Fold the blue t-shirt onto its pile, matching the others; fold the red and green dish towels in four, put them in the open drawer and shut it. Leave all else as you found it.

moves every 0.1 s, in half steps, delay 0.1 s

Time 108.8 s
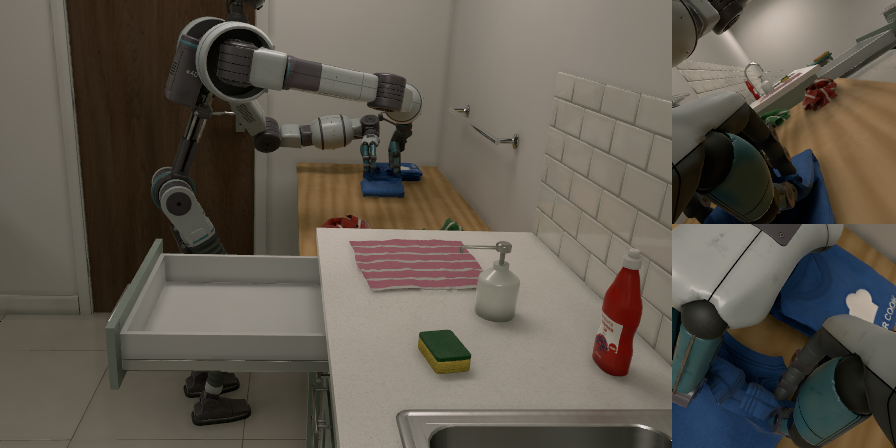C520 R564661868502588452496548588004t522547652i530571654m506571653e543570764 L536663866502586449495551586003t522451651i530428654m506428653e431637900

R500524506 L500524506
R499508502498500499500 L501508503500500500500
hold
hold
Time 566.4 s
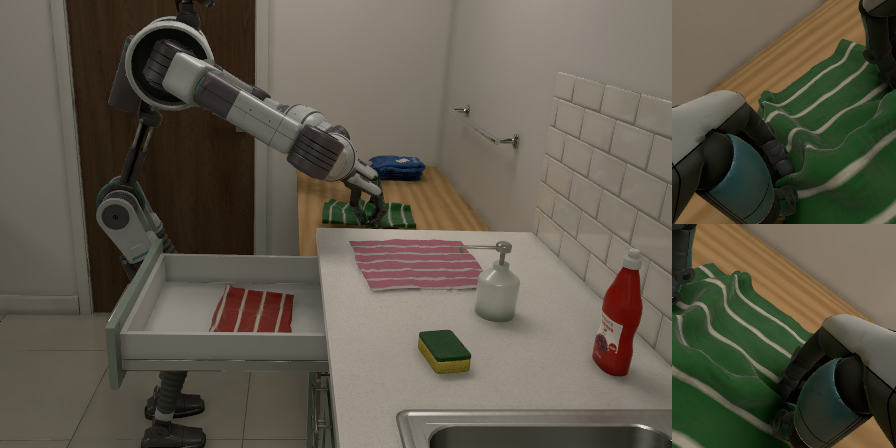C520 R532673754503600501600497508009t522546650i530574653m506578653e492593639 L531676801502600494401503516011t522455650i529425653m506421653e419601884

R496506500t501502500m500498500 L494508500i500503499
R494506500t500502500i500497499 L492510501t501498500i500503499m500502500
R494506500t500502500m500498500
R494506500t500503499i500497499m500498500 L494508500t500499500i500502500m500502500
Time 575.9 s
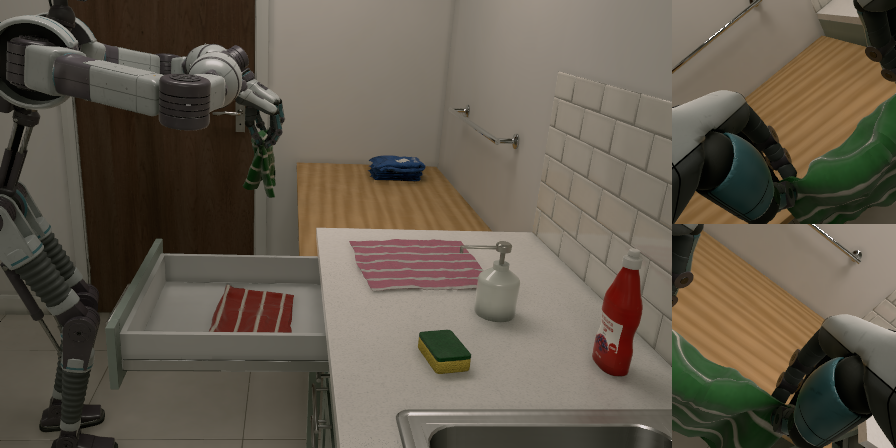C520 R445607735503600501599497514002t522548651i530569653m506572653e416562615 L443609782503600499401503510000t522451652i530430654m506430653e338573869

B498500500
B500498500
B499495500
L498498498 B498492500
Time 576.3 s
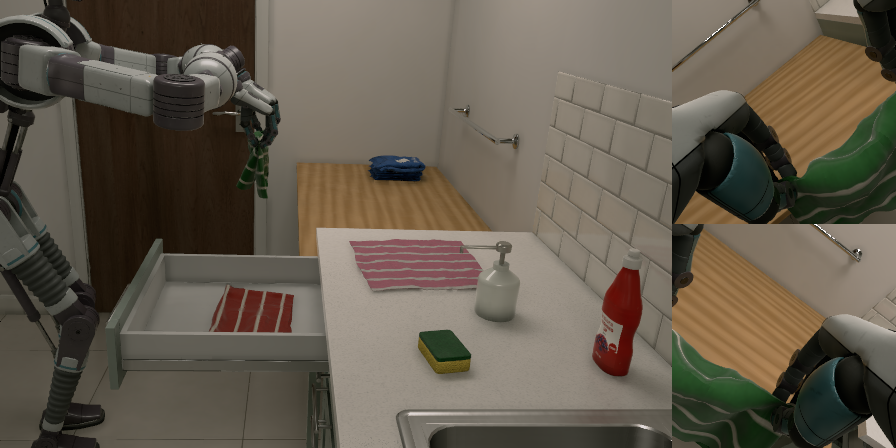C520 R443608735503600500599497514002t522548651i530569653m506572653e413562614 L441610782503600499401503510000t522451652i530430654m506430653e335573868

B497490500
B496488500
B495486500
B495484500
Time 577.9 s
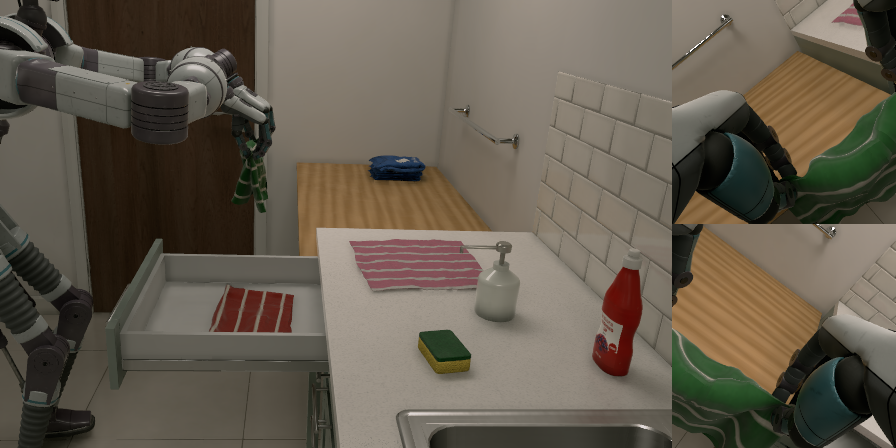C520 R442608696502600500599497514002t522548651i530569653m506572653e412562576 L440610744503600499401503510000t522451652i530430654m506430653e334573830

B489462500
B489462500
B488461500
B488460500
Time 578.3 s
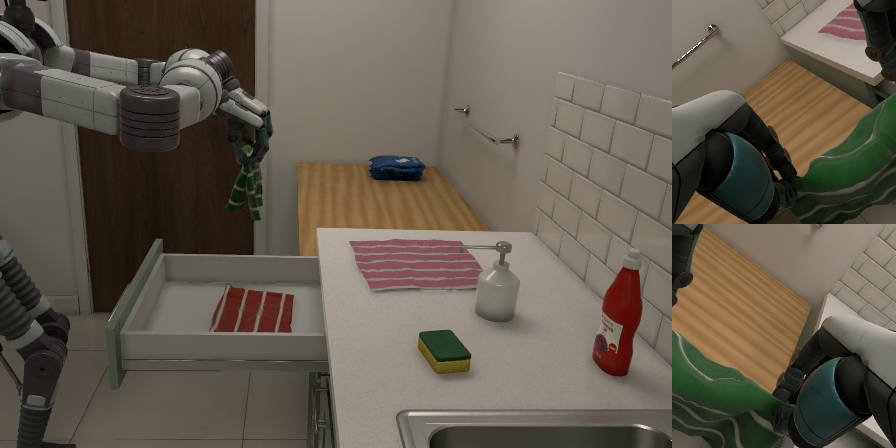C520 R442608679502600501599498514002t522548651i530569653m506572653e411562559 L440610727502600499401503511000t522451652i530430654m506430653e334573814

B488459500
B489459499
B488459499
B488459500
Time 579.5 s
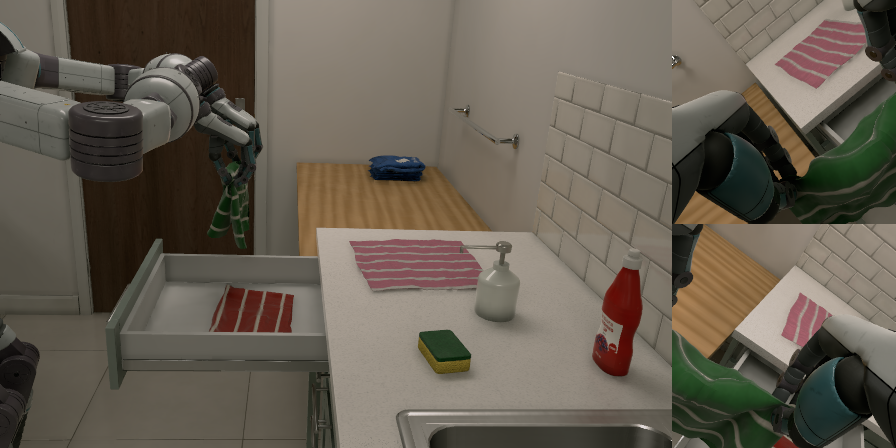C520 R440608624502600501599498513002t522548651i530569653m506572653e409562504 L439610672503600499401503511000t522451652i530430654m506430653e333573759

B489463500
B489465500
B490466500
B491467499
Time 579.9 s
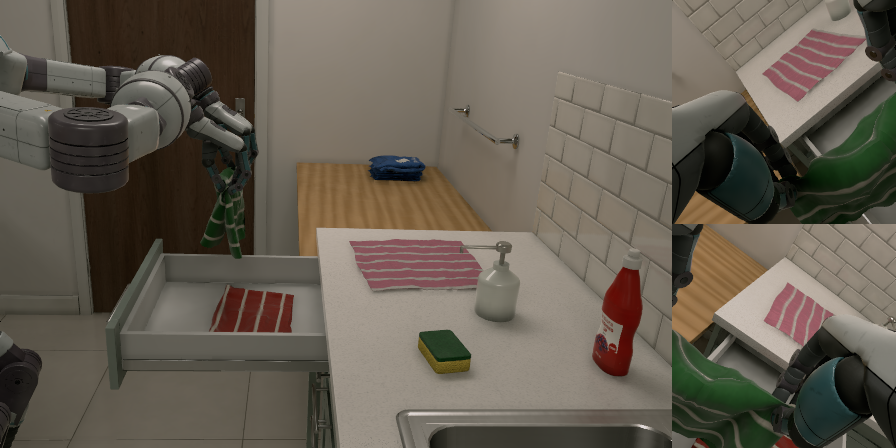C520 R439608608502600501599497513002t522548651i530569653m506572653e409562488 L438610655503600499401503511000t522451652i530430654m506430653e332573743

B491469499
B491471500
B492472500
B493473500
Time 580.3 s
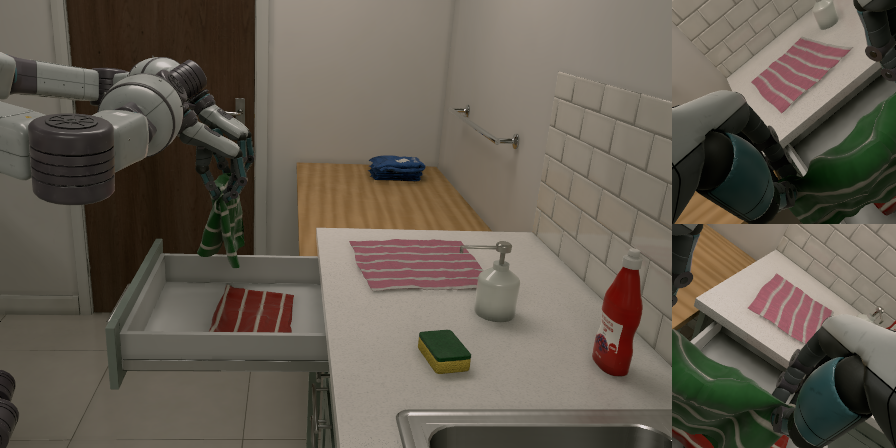C520 R439608594502600501599498513002t522548651i530569653m506572653e408562474 L437610641502600499401503511000t522451652i530430654m506430653e332573729

B493475500
B493478500
B494480500
B495482500
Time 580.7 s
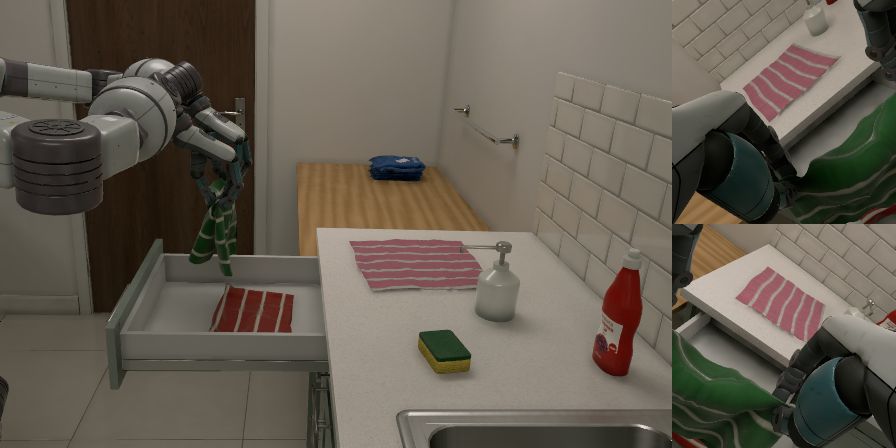C520 R439608582502600501599497513002t522548651i530569653m506572653e408562463 L437610630503600499401503511000t522451652i530430654m506430653e332573718

B496484500
B496486500
B496488500
B497491500
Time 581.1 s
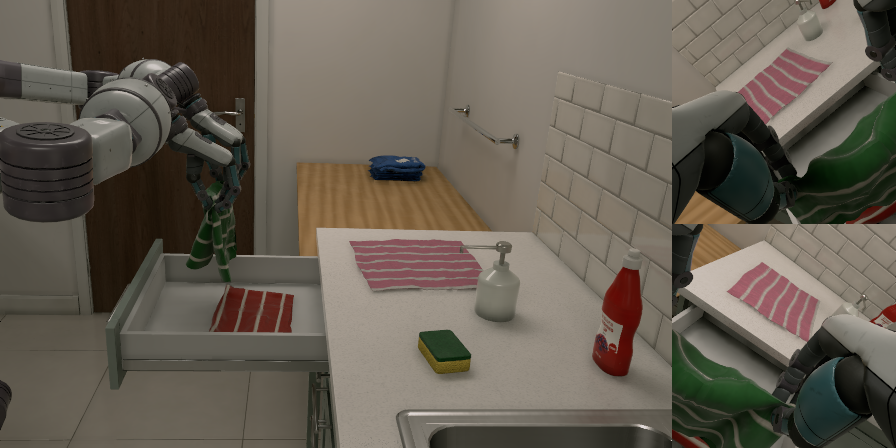C520 R438608575503600501599497513002t522548651i530569653m506572653e408562456 L437610623503600499401503511000t522451652i530430654m506430653e331573710

B498493499
B499495499
hold
hold
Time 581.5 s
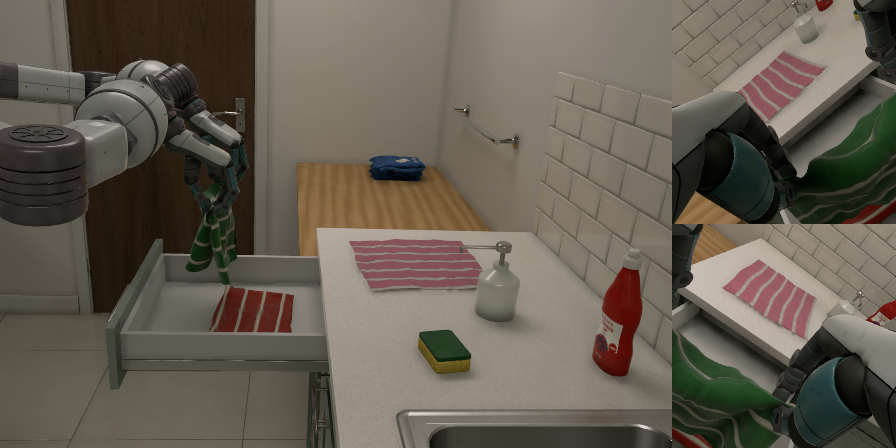C520 R438608572503600501599497513002t522548651i530569653m506572653e407562452 L437610619503600499401503511000t522451652i530430654m506430653e332573707

hold
hold
hold
hold
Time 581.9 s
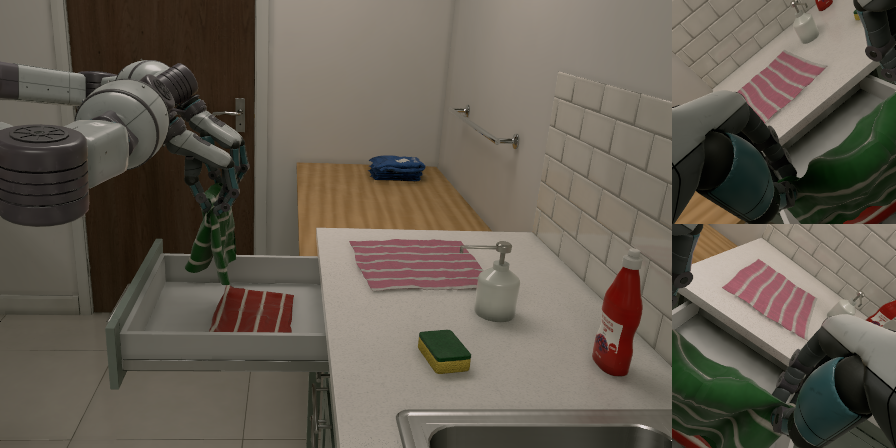C520 R438608572502600500599497513002t522548651i530569653m506572653e407562452 L437610619503600499401503511000t522451652i530430654m506430653e332573707

hold
hold
hold
R492512498 L490512499
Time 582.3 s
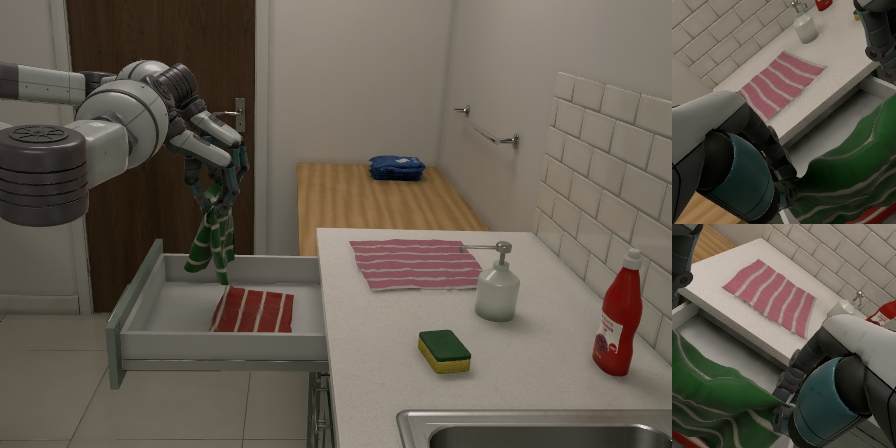C520 R438608572502600500599497513002t522548651i530569653m506572653e407562452 L437610619503600499401503511000t522451652i530430654m506430653e332573707

R484524495500498500500 L482524495
R477530491 L478530493500498500500
R479526491 L477526491
R480528493 L478528493
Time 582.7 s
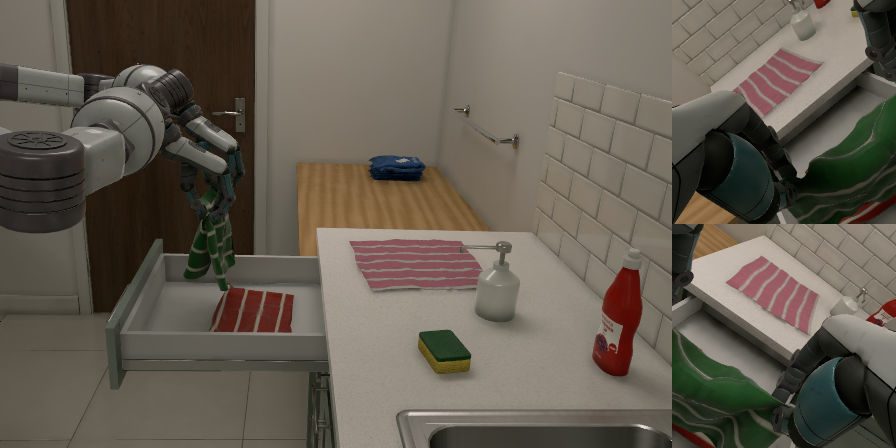C520 R435612571502600500599497514002t522548651i530569653m506572653e406564450 L434614618503600499401503511000t522451652i530430654m506430653e330575707

R482528495500498500500 L478528493
R486528497 L484528497500498502500
R488526497500500502500e498506498 L488526499
R488528499 L490528499500500502500
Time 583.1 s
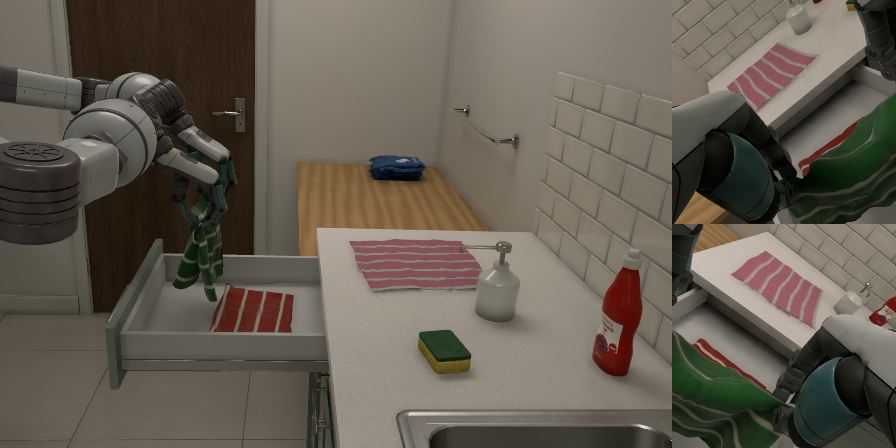C520 R432618569503600501599497515002t522548651i530569653m506572653e405568449 L429620617502600499400502510000t522451652i530430654m506430653e327578708

R490526499498500502500 L490528501
R490526499 L490526501500500502500e494502502
R490526501500500502500 L490526501
R490526501 L490524501500500502500
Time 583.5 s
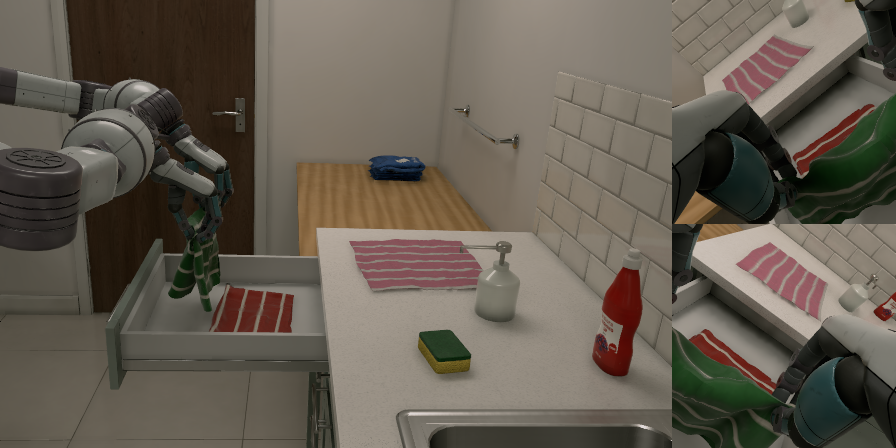C520 R429624569501600500599499515002t522548651i530569653m506572653e405570449 L427626617501600500400501510000t522451652i530430654m506430653e326580708

R492526498500500502500 L492526500
R500528498 L500528500500500502500
R508532498500500502500 L508532502
R514532499500500504500 L514532501500500502500
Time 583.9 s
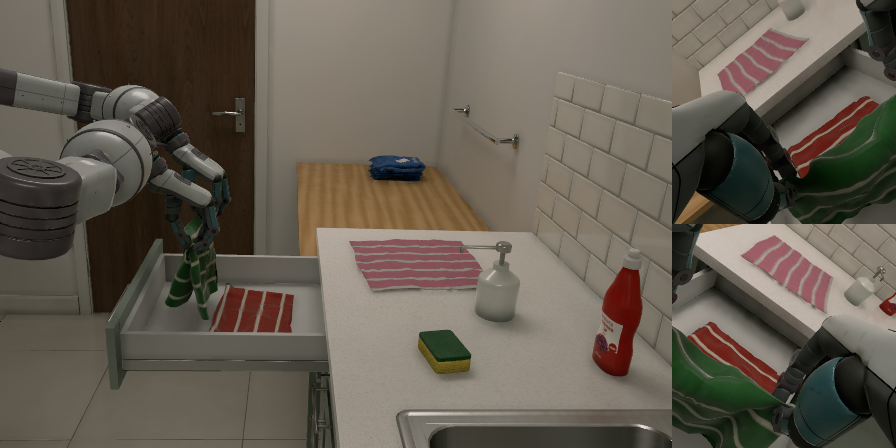C520 R428629569500600500599500515002t522548651i530569653m506572653e404573449 L426631617500600500400500510000t522451652i530430654m506430653e325581708

R514530499e498506500 L516530501500500502500
R520524499500500502500e500500502 L520524501500500502500
R524518501 L524520501500500502500
R528518500500500502500 L526516503502500502500
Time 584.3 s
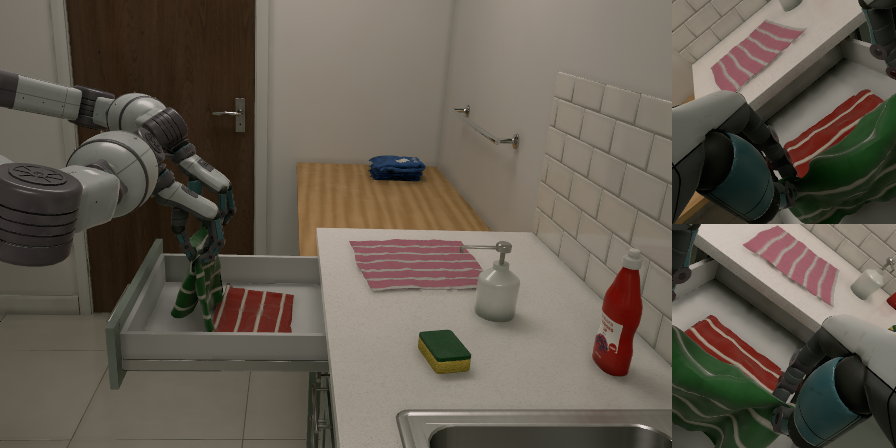C520 R431635569498600500599502515002t522548651i530569653m506572653e404575449 L429638617498600500400498510000t522451652i530430654m506430653e326584707

R528518500 L528516502502500502500
R528516500500500502500 L528516500500500502500
R528516500500500502500 L528516500
R528514498500500502500 L528516502500500502500
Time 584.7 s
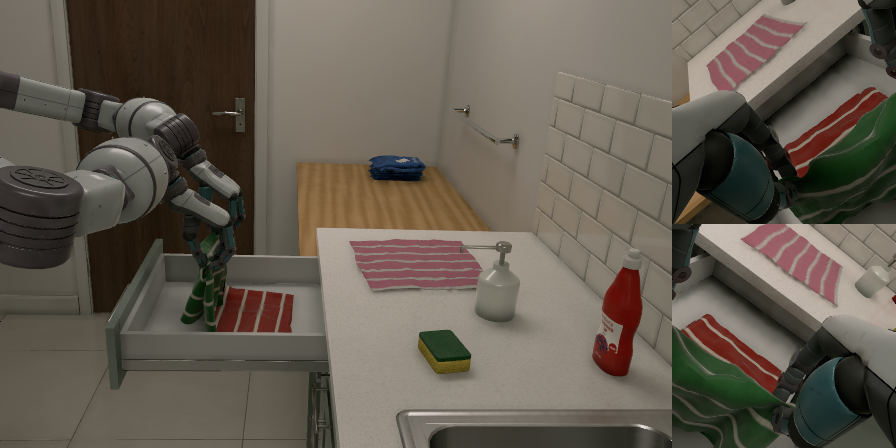C520 R437639569496600500599504515002t522548651i530569653m506572653e404576450 L435641618496600500401496510000t522451652i530430654m506430653e331586704

R526516501500500502500 L528516502500500502500e519498487
R528518500500500502500 L528518500500500502500
R530520500 L530518502500500502500
R528522500500500502500 L528522502
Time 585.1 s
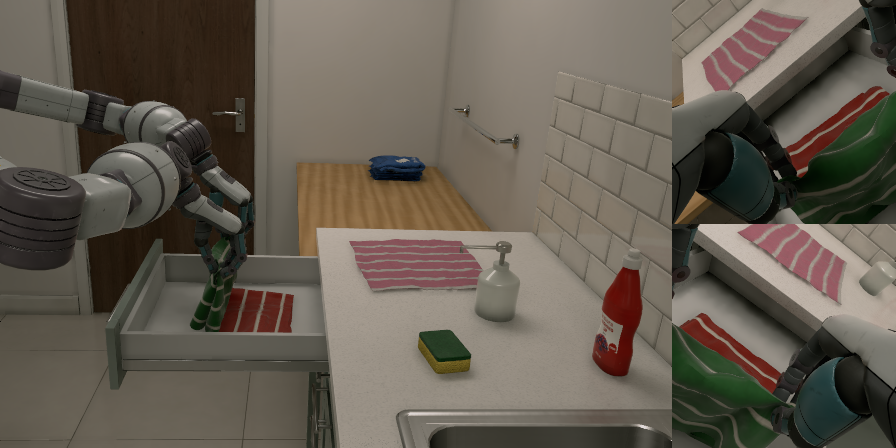C520 R443642569494600499599506515002t522548651i530569653m506572653e404577451 L441645618494600500401494510000t522451652i530430654m506430653e334586701

R530520500500500502500 L530518502500500502500
R530518500500500502500e504498508 L530518500
R530520498 L530520500
R530520498500500502500 L528520502500500502500
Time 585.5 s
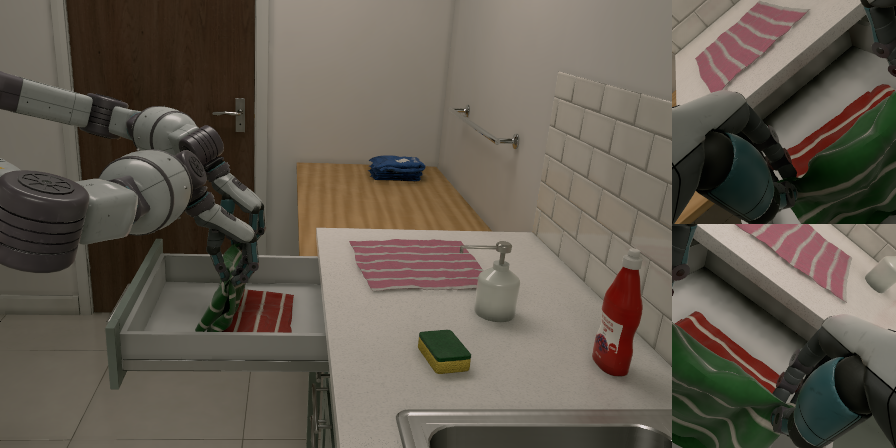C520 R449647569492600499599508515002t522548651i530569653m506572653e404578452 L447649618492600500401492510000t522451652i530430654m506430653e339588697

R526520501 L526518503
R518510501 L518510501
hold
L500500500
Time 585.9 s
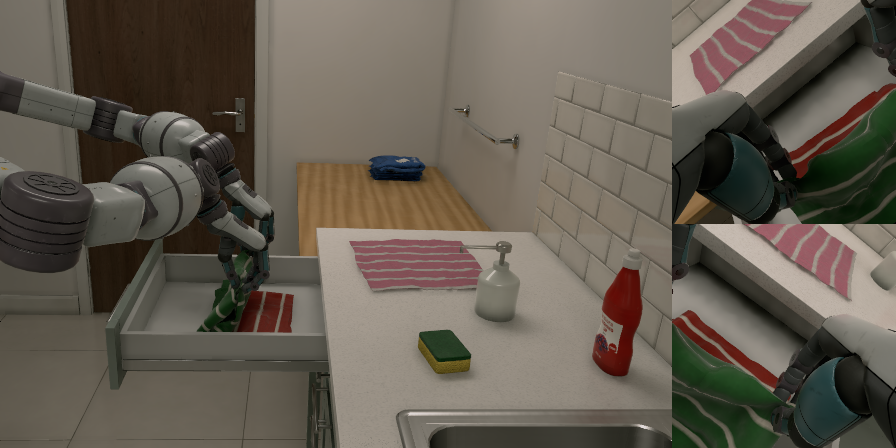C520 R455651569491600499598509515002t522548651i530569653m506572653e405579454 L452653619491600500401491510000t522451652i530430654m506430653e342590695

hold
hold
hold
hold
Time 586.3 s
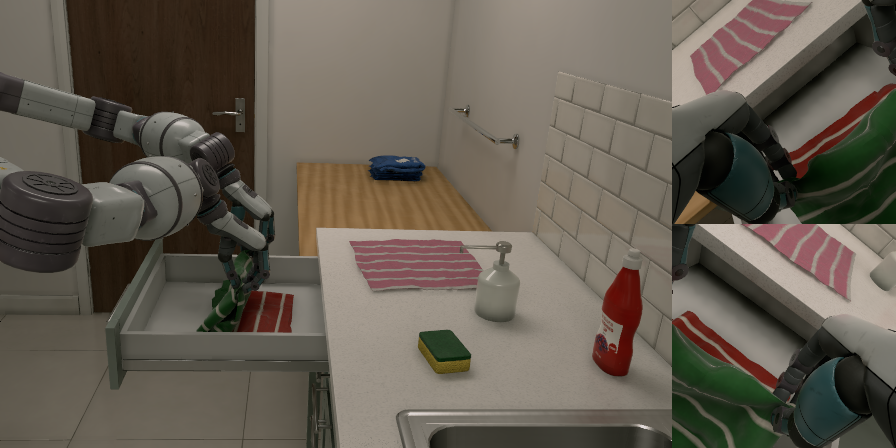C520 R454651569491600499599509515002t522548651i530569653m506572653e405579454 L452653619491600500401491510000t522451652i530430654m506430653e342590694

R510508501 L510508501
R518514501 L518514501
R524520501500500502500 L524520499500500502500
R526520499 L524518499
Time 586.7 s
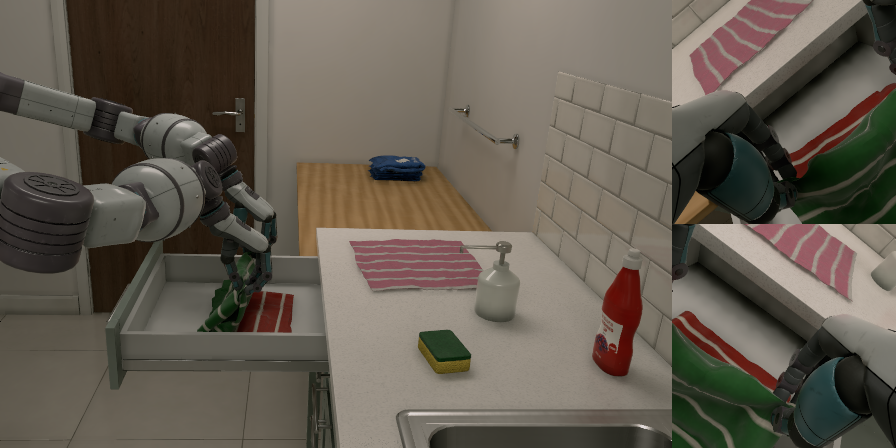C520 R456652569491600499599509515002t522548651i530569653m506572653e405580455 L454654619491600500401491510000t522451652i530430654m506430653e343590693

R526520499 L524518501
R524518499500498500500 L522518501502498500500e517500485
R522518499 L522518499
R522518499 L524518501
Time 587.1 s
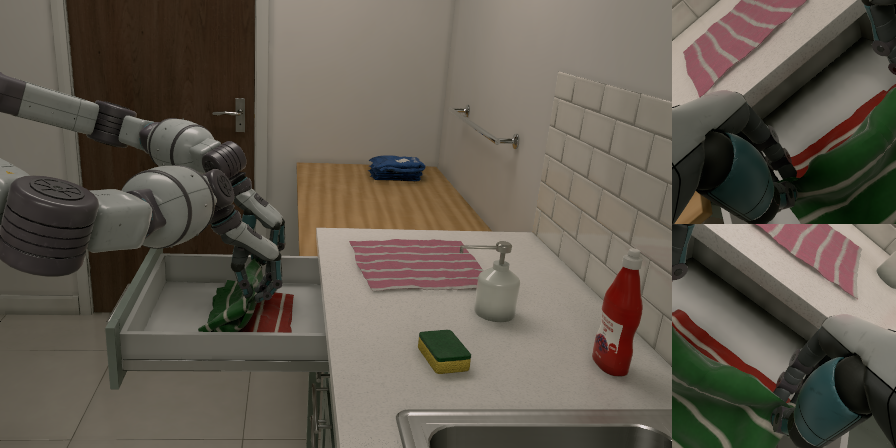C520 R462657569490599499598510515002t522548651i530569653m506572653e405581456 L459659619490599501401490509000t522451652i530430654m506430653e346592690

R524522501500500502500e507502514 L522522501500500502500
R526520501 L522520501
R526518499 L524520503
R524522499498500500500 L524522501500498500500
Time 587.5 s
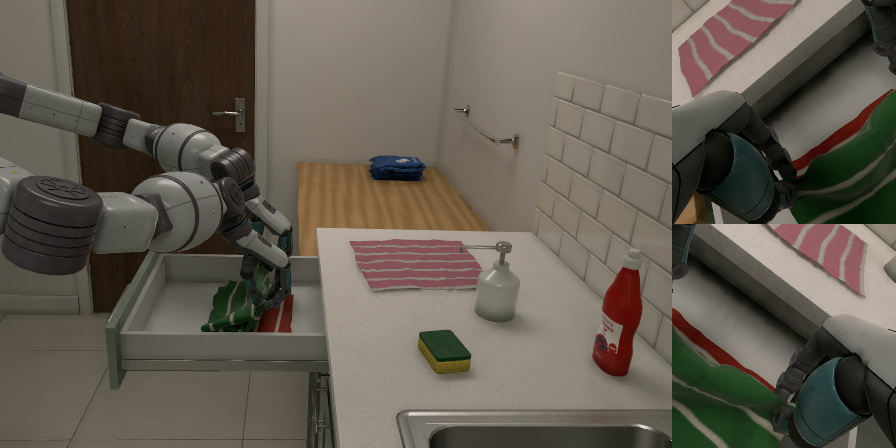C520 R467661570489599499598511516002t522548651i530569653m506572653e406582459 L464663619489599501401489509000t522451652i530430654m506430653e350593686

R522522501 L522522499500498502500
R522522501500500502500 L522522501
R522520499 L522520501
R520518499 L518520501
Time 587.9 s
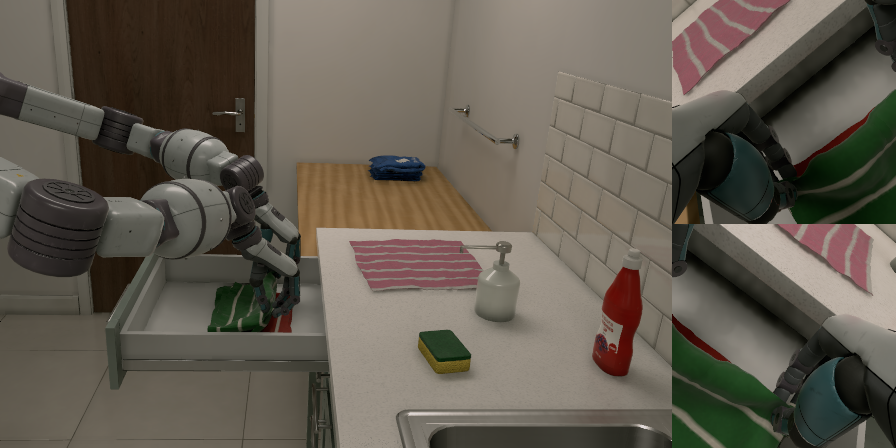C520 R472666569488599498598512516002t522548651i530569653m506572653e407584462 L469667619488599501401488508000t522451652i530430654m506430653e353595682

R518518499500498498500 L516520501
R516518501 L516518501
R510512501 L510510499
hold
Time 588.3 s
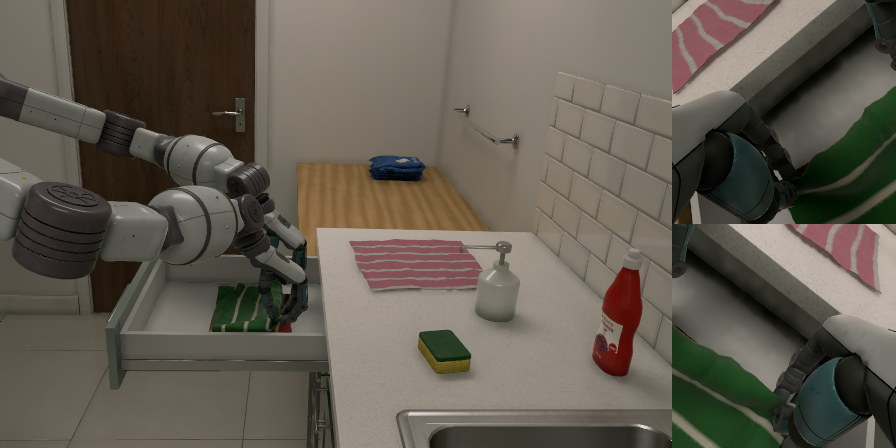C520 R476669569488599498598512517002t522548651i530569653m506572653e407586464 L473672619488599501401488508000t522451652i530430654m506430653e355597679

hold
hold
L500500500
hold
